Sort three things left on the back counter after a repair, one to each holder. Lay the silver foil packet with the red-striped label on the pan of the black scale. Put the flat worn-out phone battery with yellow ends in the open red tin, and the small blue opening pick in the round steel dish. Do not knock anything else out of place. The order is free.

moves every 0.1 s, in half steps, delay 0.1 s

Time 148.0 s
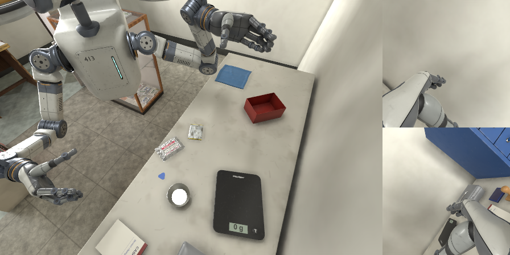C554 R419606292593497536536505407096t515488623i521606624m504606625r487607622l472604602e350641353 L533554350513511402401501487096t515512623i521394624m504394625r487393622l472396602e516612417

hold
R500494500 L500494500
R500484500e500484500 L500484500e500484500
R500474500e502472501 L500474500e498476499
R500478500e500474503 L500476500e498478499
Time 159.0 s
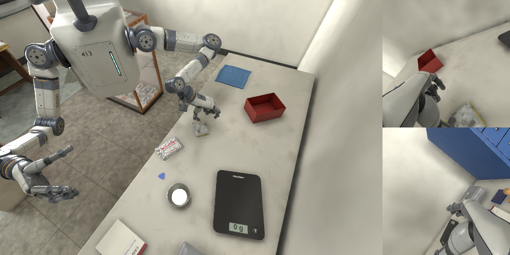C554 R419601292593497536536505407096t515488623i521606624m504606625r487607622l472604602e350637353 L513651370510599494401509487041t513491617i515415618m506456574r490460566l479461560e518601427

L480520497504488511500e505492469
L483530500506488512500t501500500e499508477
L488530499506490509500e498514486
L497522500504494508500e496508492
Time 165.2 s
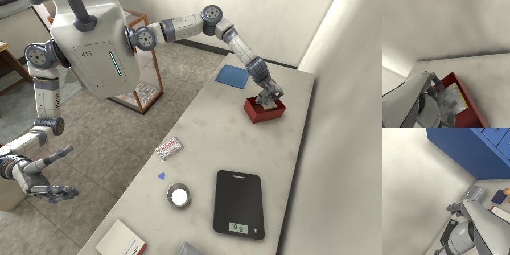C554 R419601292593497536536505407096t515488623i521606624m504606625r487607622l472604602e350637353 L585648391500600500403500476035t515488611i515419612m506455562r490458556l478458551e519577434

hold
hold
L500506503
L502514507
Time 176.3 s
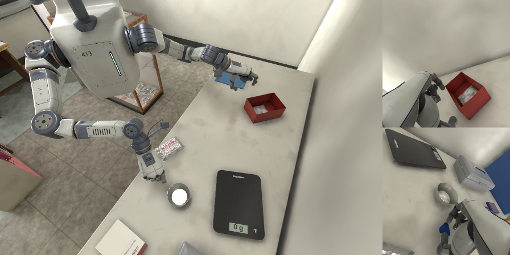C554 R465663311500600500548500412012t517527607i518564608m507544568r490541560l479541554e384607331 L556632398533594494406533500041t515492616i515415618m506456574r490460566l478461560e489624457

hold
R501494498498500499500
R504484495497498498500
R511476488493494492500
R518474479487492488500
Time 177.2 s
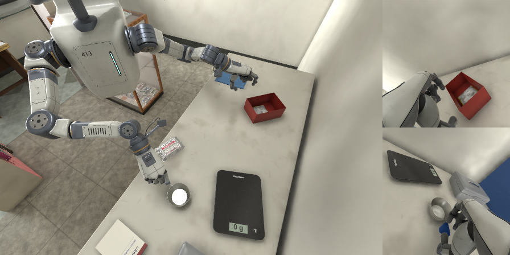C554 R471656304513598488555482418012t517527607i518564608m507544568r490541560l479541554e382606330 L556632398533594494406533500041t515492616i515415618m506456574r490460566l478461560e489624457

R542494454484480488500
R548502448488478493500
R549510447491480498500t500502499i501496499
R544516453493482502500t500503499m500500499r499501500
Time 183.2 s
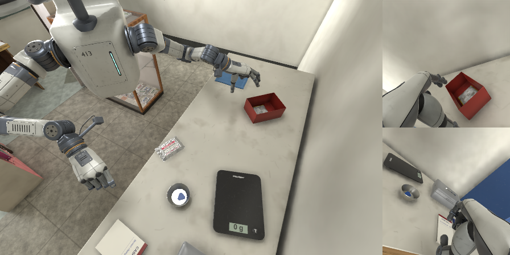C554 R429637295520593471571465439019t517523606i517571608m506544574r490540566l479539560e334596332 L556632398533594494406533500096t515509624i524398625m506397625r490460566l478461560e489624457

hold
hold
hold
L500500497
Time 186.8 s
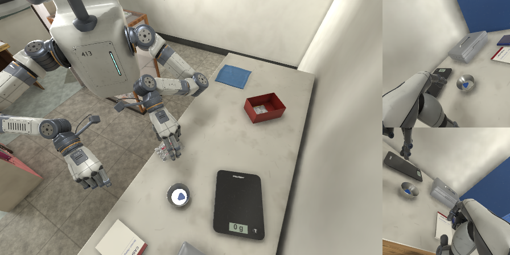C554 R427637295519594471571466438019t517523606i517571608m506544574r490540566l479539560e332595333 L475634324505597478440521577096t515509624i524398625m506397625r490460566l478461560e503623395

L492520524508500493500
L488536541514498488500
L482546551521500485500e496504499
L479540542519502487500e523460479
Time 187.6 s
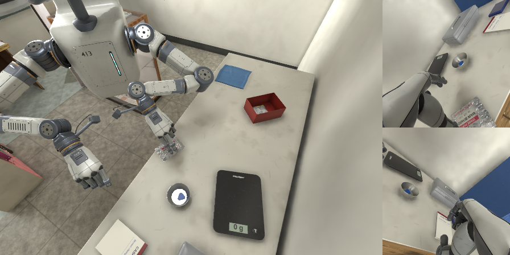C554 R427637295519594471571466438019t517523606i517571608m506544574r490540566l479539560e332595333 L471646338520598498442514580096t515509624i524398625m506397625r490460566l478461560e508612389

L493548517526498489500e487460451
L494548511524498488500e478482456
L496536505518498489500e481496469
L496522502511500496500
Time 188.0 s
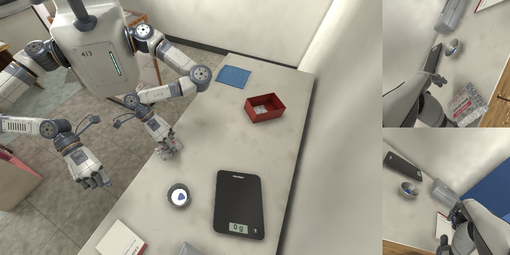C554 R427637295519594471571466438019t517523606i517571608m506544574r490540566l479539560e332595333 L471655342529595514441506581096t515509624i524398625m506397625r490460566l478461560e506604380

L498510499506500499500
hold
L500500500
hold
L500504500
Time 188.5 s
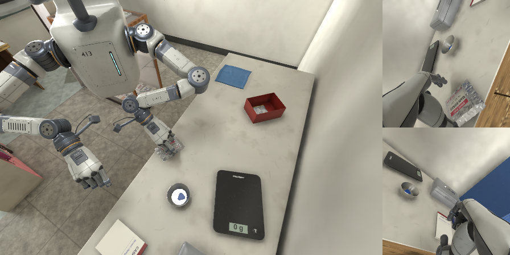C554 R427637295519594471571466438019t517523606i517571608m506544574r490540566l479539560e332595333 L470657342530594518441504581096t515509624i524398625m506397625r490460566l478461560e504604378

L502510501
L503520502
L504532501497500500500
L504534501
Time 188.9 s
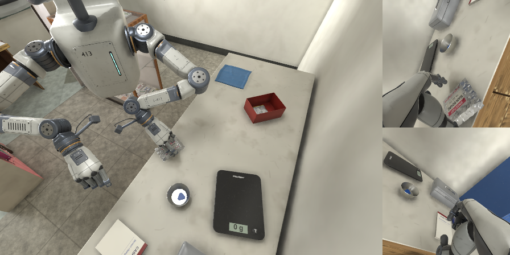C554 R427637295519594471571466438019t517523606i517571608m506544574r490540566l479539560e332595333 L471661343530594518441504581096t515509624i524398625m506397625r490460566l478461560e504605379

L502530501
L500524500
L500516500
L500508500
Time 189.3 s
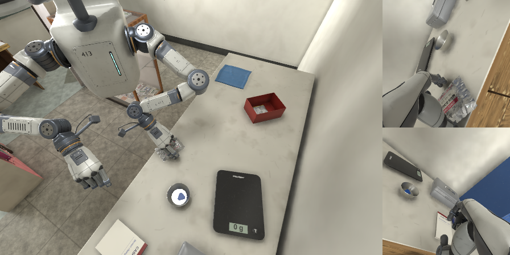C554 R427637295519594471571466438019t517523606i517571608m506544574r490540566l479539560e332595333 L471667343530594516441505581096t515509624i524398625m506397625r490460566l478461560e504608380

hold
hold
L500500500t501494501i500506501m500505500
L500498500i500506500
Lt501494500m500505500
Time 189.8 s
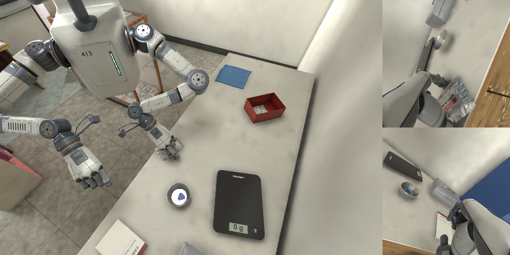C554 R427637295519594471571466438019t517523606i517571608m506544574r490540566l479539560e332595333 L471667343530594516441504581094t514508624i523399625m506398625r490460566l478461560e504608380

Lt501500500i501504500m500505500
L502500501i501506500m500505500
Lm500505500
Li500506500m500505500
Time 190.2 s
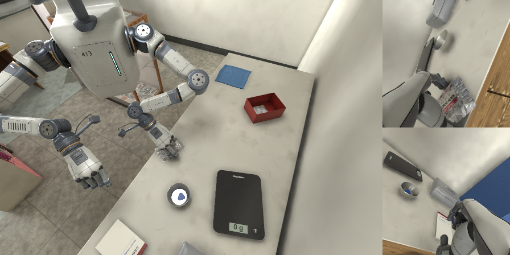C554 R427637295519594471571466438019t517523606i517571608m506544574r490540566l479539560e332595333 L471667343530594516441505581085t515506624i524405625m506406625r490460566l478461560e504608380

Li500507500m500505500
Li500507500m500505500
Li500507500m500505500
Li500507501m500505500
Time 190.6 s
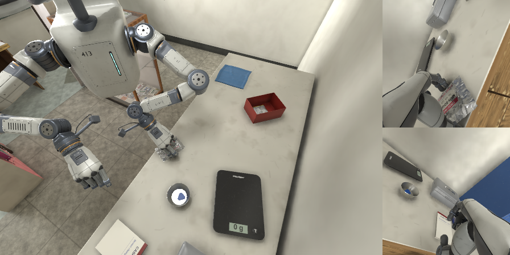C554 R427637295519594471571466438019t517523606i517571608m506544574r490540566l479539560e332595333 L471667343530594516441505581078t515506624i524412625m506413625r490460566l478461560e504608380

Li500506501m501505500
Li500506500m501505500
Li500504500m500505500
L497504500503506500500i500505500m500505500
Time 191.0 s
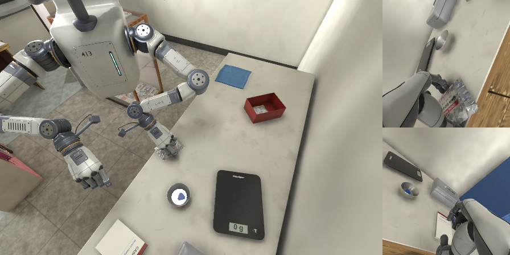C554 R427637295519594471571466438019t517523606i517571608m506544574r490540566l479539560e332595333 L471666343530594516441505581074t515506624i523415626m507418625r490460566l478461560e504608380

L494502498503512500500i500505500m500505500
L489502494502522501500m500505500
L488502493500530500500i501505500m500499500e509484502
L486502492500534500500i501505500
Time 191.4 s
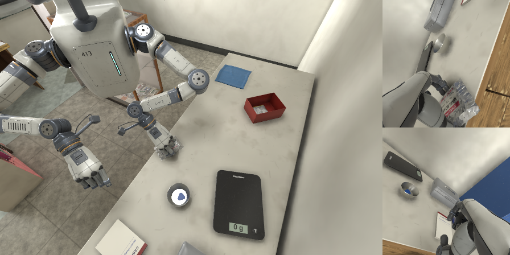C554 R427637295519594471571466438019t517523606i517571608m506544574r490540566l479539560e332595333 L470666342532594514449505586070t515507624i523419625m506424625r490460566l478461560e505608380

L483502490499536502500t500496501i501500500m500502500
L483502490500538500500t500492502i500501500m500505499r500499498l501500498
L484502491500538500500r500500497
L486502489500536500500i500502500r500500497l501500497
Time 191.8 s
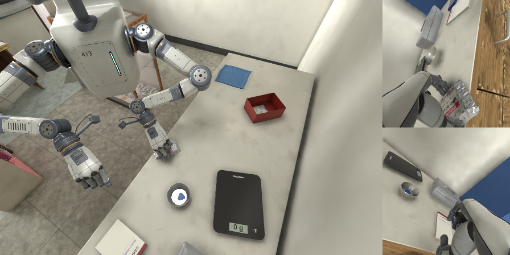C554 R427637295519594471571466438019t517523606i517571608m506544574r490540566l479539560e332595333 L467666340534594505473505596069t515506624i523420625m506424625r490460565l479461559e507604381

L487502491500536500500r500500497
L484502491500538500500r500500497l500500498
L484502491500538500500r500499498l500500498e516478512
L486502489499538502500
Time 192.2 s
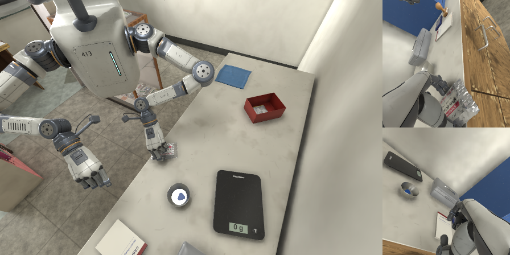C554 R427637295519594471571466438019t517523606i517571608m506544574r490540566l479539560e332595333 L464667337535594496499504600068t515506625i523420625m506424625r490460561l479461556e510602384

L487502491500538500500
L487500491500536500500t501494501i500503500r499499499l500499499
L487500491500536500500
L487502491498534499500
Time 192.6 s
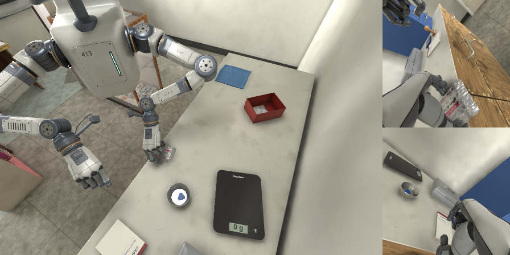C554 R427637295519594471571466438019t517523606i517571608m506544574r490540566l479539560e332595333 L461667335532594487527504596068t515506625i523421625m506425625r490459560l479460555e512597387

L485502494498530499500
L480500500499522502500
L479500505500514503500
L482502507
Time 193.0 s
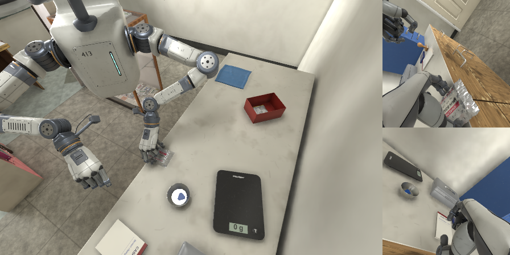C554 R427637295519594471571466438019t517523606i517571608m506544574r490540566l479539560e332595333 L457667334529594480547504588068t515506625i523421626m506425625r490458559l478460554e513596389

L488502506500502500500e496500492
L492502504e494500491
Le498498493
hold
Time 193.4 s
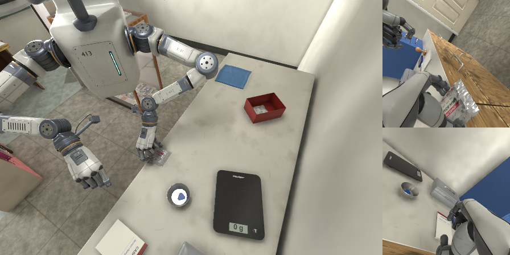C554 R427637295519594471571466438019t517523606i517571608m506544574r490540566l479539560e332595333 L454667335528594479550504587067t515505625i523421626m506425625r490458559l478460554e513596387

hold
L500500500t502496501i500501500m500501500
Lt501499500
Lt500501500i500499500m500499500
L501498498t500503500i500497500m500497500
Lt500505499i500495500m500494500
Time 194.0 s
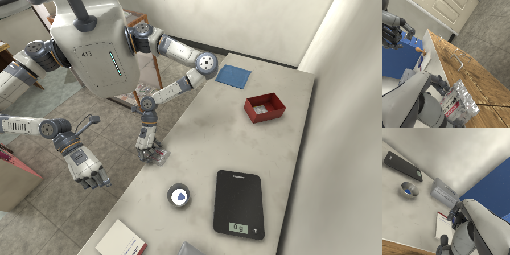C554 R427637295519594471571466438019t517523606i517571608m506544574r490540566l479539560e332595333 L454667335528594480550504587069t515506624i523420626m506425625r490458559l478460554e513595387

L500496500i500477499m500475500r500500502l500500502
L498496503t500503499i500480500m500476500l501502503
L492498507501498498500
L483498513504496498500t500499501r500500502l501501503
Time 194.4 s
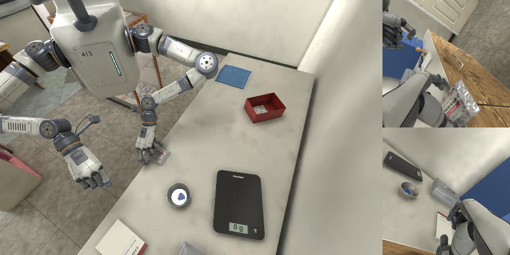C554 R427637295519594471571466438019t517523606i517571608m506544574r490540566l479539560e332595333 L454666335528594480550504587095t515511623i523400626m506403626r490459561l478460556e513595387

L477496518507496498500t500497501r500500502
L476500519507496498500r500500502
L478506516r500500502l500500501
L486512509503498500500
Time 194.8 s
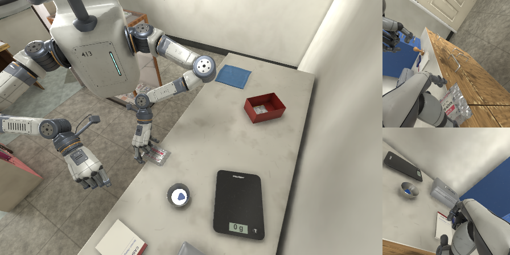C554 R427637295519594471571466438019t517523606i517571608m506544574r490540566l479539560e332595333 L449666339530594484547499588096t515509624i523398625m506398625r490459564l479461559e509597382

L494516505
L497516500r500501501
L499512502
L500506500r500501501
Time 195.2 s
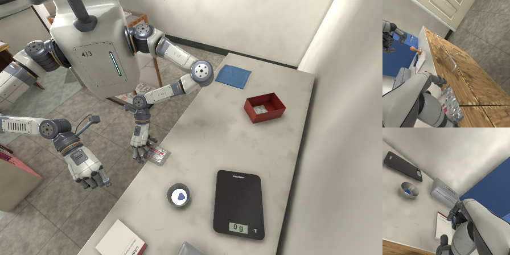C554 R427637295519594471571466438019t517523606i517571608m506544574r490540566l479539560e332595333 L448668340531594485546499589096t515509624i523398625m506398625r490459565l479461559e508599381

hold
hold
L500500500
Lt500495500i500503500m500505500
hold
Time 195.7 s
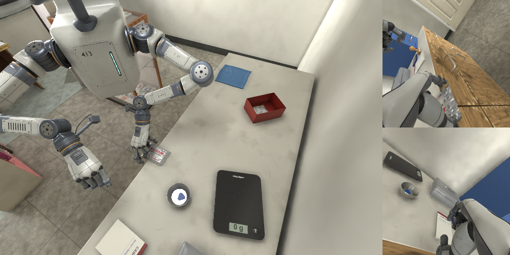C554 R427637295519594471571466438019t517523606i517571608m506544574r490540566l479539560e332595333 L448669340531594485546499589096t515509624i523398625m506398625r490460566l479461559e508600381

Lt500495500i500503500m500505500
Lt500496500i500504500m500505500
Lt500495500m500505500
Lt500495500i501503500m500505500
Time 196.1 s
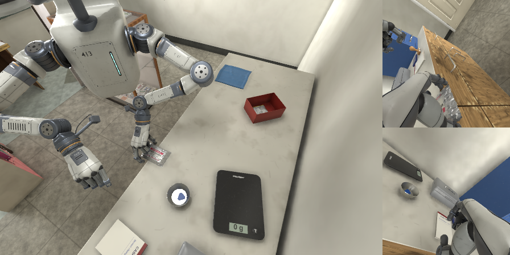C554 R427637295519594471571466438019t517523606i517571608m506544574r490540566l479539560e332595333 L448669340531594485547499589082t515501624i523404626m506405625r490460566l479461559e508600381

Lt500495500i501503499m500505500
Lt499500500m500501500
Lt500501500i500504500
Li500507500
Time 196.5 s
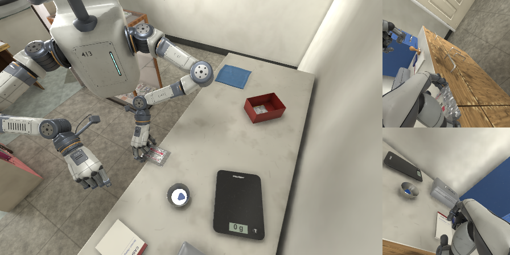C554 R427637295519594471571466438019t517523606i517571608m506544574r490540566l479539560e332595333 L448669340531594485547499589077t515499624i524407625m506408625r490460566l479461559e508600381

hold
Lt500494500i500501500m500502500
Lt500488501i499501501m500504500r500500498l500499498
Lt501484501i499504501m500506500r500500497l501500497
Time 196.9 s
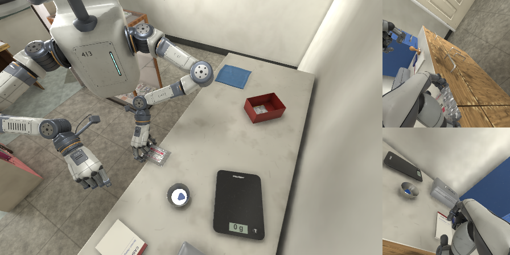C554 R427637295519594471571466438019t517523606i517571608m506544574r490540566l479539560e332595333 L448669340531594485546499589075t515499624i524410625m506409625r490460566l479461559e508600381

Lt501487501i499507501r500500497l501499497
L500492500i499508500r500500497l501499497
L500482500m500507500r500500497
L505474496t500488500r500500497l500500498
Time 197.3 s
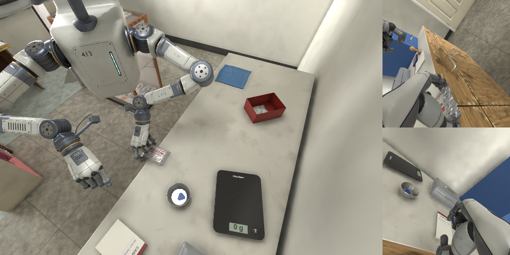C554 R427637295519594471571466438019t517523606i517571608m506544574r490540566l479539560e332595333 L448668340531594485546499589074t515498625i524410625m506409625r490460562l479460555e508600381

L511470496
L518468489i500506500r500499497l500500498
L522472487
L516482492
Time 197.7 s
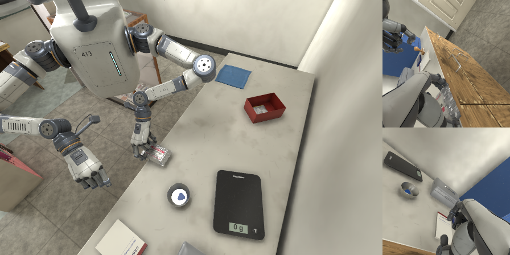C554 R427637295519594471571466438019t517523606i517571608m506544574r490540566l479539560e332595333 L451662338531594485546499589074t515499624i524410625m506409625r490459558l479460553e510595383

Lm500505500r500499498l500499499
hold
hold
L505492496r499499499l500499499
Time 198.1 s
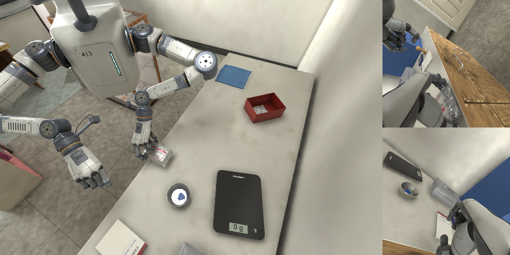C554 R427637295519594471571466438019t517523606i517571608m506544574r490540566l479539560e332595333 L452660338530594486546499589074t515498624i524410625m506409626r490458556l478459552e512593384

L512482494e507482508
L529476484496502502500e519474529
L549472474492502507500e526468552
L568472465491502508500
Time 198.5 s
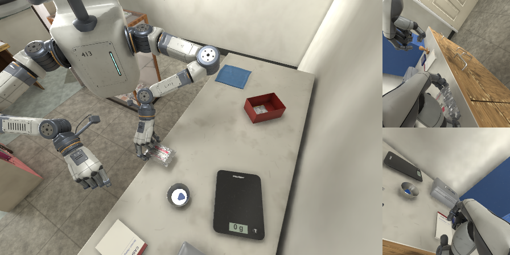C554 R427637295519594471571466438019t517523606i517571608m506544574r490540566l479539560e332595333 L457656335529594484547501588074t515498624i524410625m506409626r489458556l478458551e514590387

L578476458490502510500
L583478454489502512500
L583478454489502512500
L582480456490502510500
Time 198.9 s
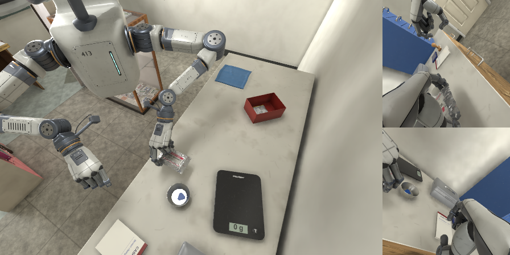C554 R427637295519594471571466438019t517523606i517571608m506544574r490540566l479539560e332595333 L473651326521595477548511587074t515498624i524410625m506409626r489458556l478458551e519585402

L582480456490502510500
L579486457492502507500
L576494457496500505500
L574502457502500501500
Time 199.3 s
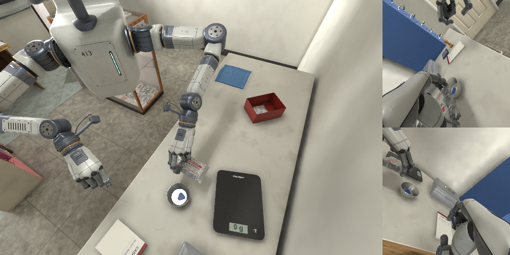C554 R427637295519594471571466438019t517523606i517571608m506544574r490540566l479539560e332595333 L491648316514595471548519586074t515498624i524410625m506409626r489458556l478458551e520581408

L571508458507498498500e493494465
L573510455509498494500e493518462
L576516457512498494500e491526458
L579518454511498496500e482528450
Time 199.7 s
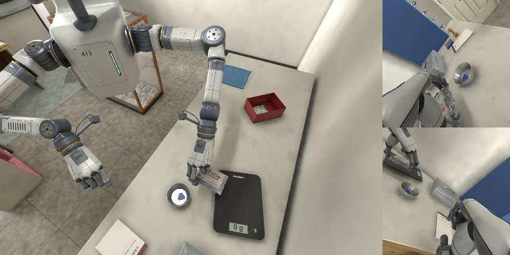C554 R427637295519594471571466438019t517523606i517571608m506544574r490540566l479539560e332595333 L507650307516596476547514587074t515498624i524410625m506409626r489458556l478458551e519580400

L580518452512498497500e477532436
L575520456511498496500e471530434
L566522461509498494500
L551522471508500496500
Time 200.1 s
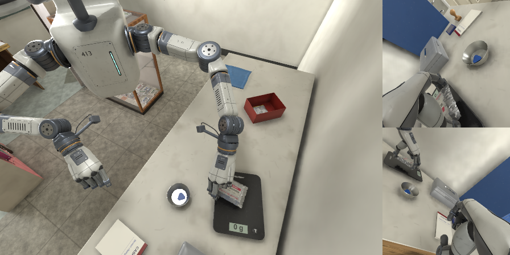C554 R427637295519594471571466438019t517523606i517571608m506544574r490540566l479539560e332595333 L524654297519597485546504589074t515498624i524410625m506409626r489458556l478458551e514587387

L533520482505500496500
L516514492502498497500
hold
L503500500
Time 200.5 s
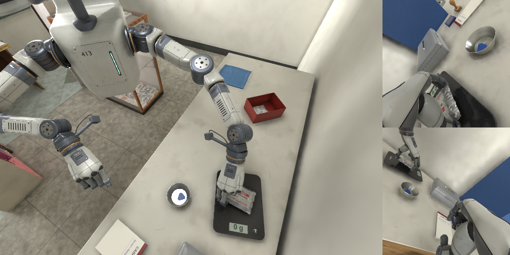C554 R427637295519594471571466438019t517523606i517571608m506544574r490540566l479539560e332595333 L529657294520597489546500589074t515498624i524410625m506409626r489458556l478458551e508592377

L503500500501500498500
hold
hold
L506502502
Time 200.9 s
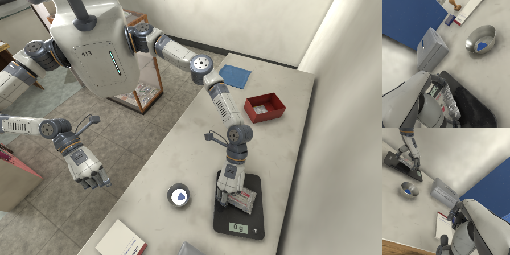C554 R427637295519594471571466438019t517523606i517571608m506544574r490540566l479539560e332595333 L530657294521597490546500589074t515498624i524410625m506409626r489458556l478458551e507592377

L509508504
L512516504499500502500
L512522504
L508520503
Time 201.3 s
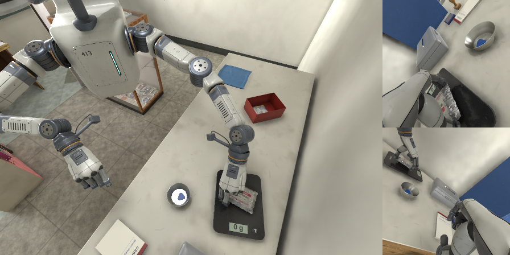C554 R427637295519594471571466438019t517523606i517571608m506544574r490540566l479539560e332595333 L532660295520597489546500589074t515498624i524410625m506409626r489458556l478458551e506594376

L502514501
L500506500
hold
hold
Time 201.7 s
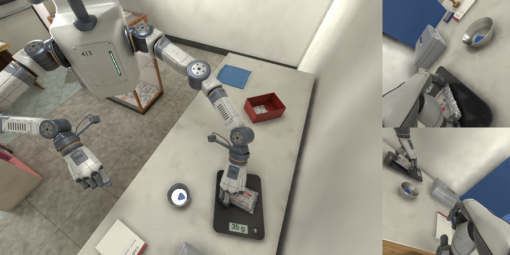C554 R427637295519594471571466438019t517523606i517571608m506544574r490540566l479539560e332595333 L532662295521597489546500589074t515498624i524410625m506409626r489458556l478458551e505596375

L500502500t500493501i500503501m500503500
Lt500499500i500500501m500501500
L500502500502500501500t500502500i500498500m500498500
L500502500t500504500i500496499m500495500
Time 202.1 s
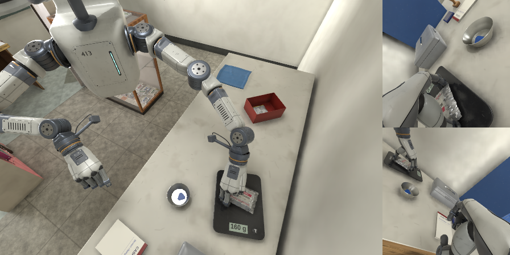C554 R427637295519594471571466438019t517523606i517571608m506544574r490540566l479539560e332595333 L533662295520597489546500589076t514500624i524409626m506409626r489458556l478458551e505596375

Lt500509500i500488499m500490500r500501502l500501501
Lt500507500i500488500m500492500r501503503l501503503
Lt501503500i499493500r500501506l500501504
Li499501500r500501504l501501503
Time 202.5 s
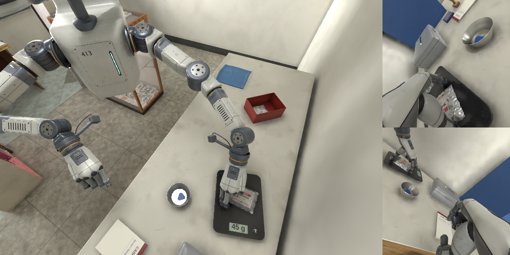C554 R427637295519594471571466438019t517523606i517571608m506544574r490540566l479539560e332595333 L532662295520597490546500589096t514508624i524396625m506399626r490460558l478460553e504597374

L500494500l500499504
L500484500t500499500i500502500r500500502l501501504
L500468503r500500502l501501504
L494452508497498500500r500500502
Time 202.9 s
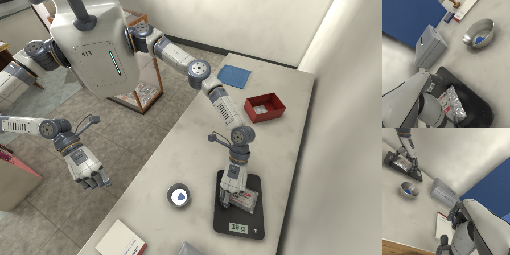C554 R427637295519594471571466438019t517523606i517571608m506544574r490540566l479539560e332595333 L532660295520597490546500589093t515507624i523399625m506399626r490460563l478461558e505595375

L489446519494494501500r500500502
R500500500 L482452531492492501500r500500502
L476458539489490502500e542456578
Re500502500 L468462551486488505500e536456586
